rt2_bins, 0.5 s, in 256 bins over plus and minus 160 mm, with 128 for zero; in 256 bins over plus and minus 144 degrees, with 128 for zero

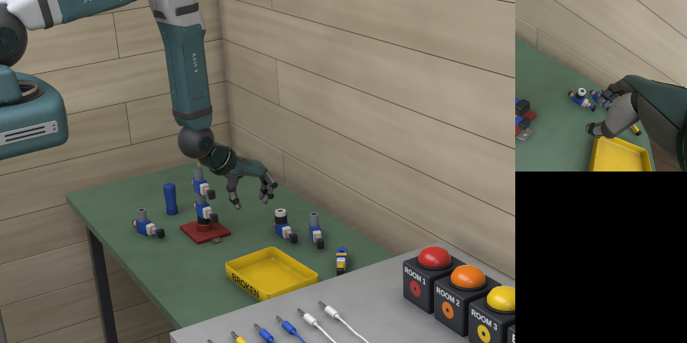R 574 84 835, 11 20 -97, 99 -14 9, 46, tips 15 16 124, 21 77 125, 4 78 125. Base. Camera -279 -1469 1600, 46 81 -37, 85 -52 -8

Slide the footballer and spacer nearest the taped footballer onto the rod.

0 212 83 95 137 130 113 132 128 128 128 128 128 128 128 128 128 128 128 128
